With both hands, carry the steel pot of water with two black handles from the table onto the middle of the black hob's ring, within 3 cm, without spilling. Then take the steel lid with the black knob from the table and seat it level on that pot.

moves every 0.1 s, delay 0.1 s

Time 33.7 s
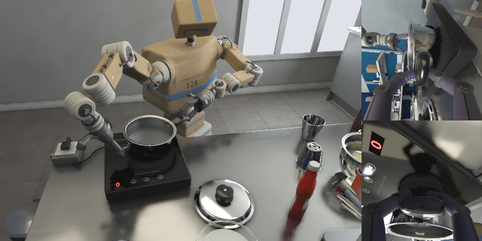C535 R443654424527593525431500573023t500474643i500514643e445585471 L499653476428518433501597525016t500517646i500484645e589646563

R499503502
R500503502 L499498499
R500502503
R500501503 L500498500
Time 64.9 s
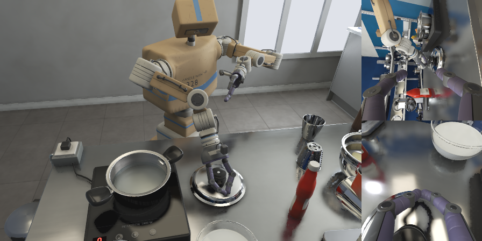C535 R533668392527570433407500463000t500492646i500505647e467597460 L549637497455517412493597523050t500534646i500467647e623638592

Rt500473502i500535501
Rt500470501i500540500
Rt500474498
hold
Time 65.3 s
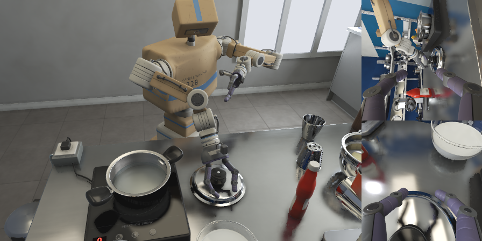C535 R533668392527570433407500463056t500464648i500537648e467597460 L549637497455517412493597523050t500534646i500467647e623638592

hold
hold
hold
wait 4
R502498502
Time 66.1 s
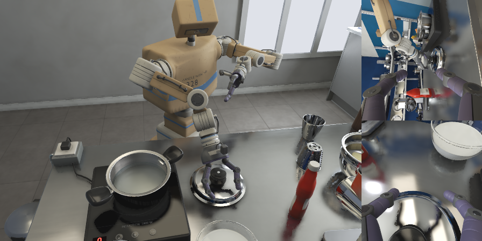C535 R533668392527570433407500463077t500453646i500547647e467597460 L549637497455517412493597523050t500534646i500467647e623638592

R503498502
R503498503
R503498503
R503498504
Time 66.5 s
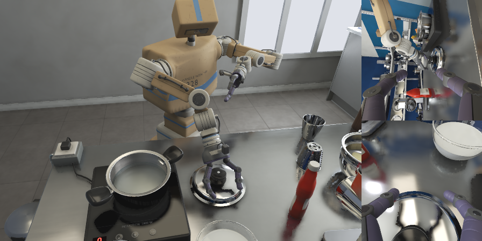C535 R534668392527570433407500463077t500453646i500547647e468597460 L549637497455517412493597523050t500534646i500467647e623638592

R502498505
R501498506
R501498506
R501498507
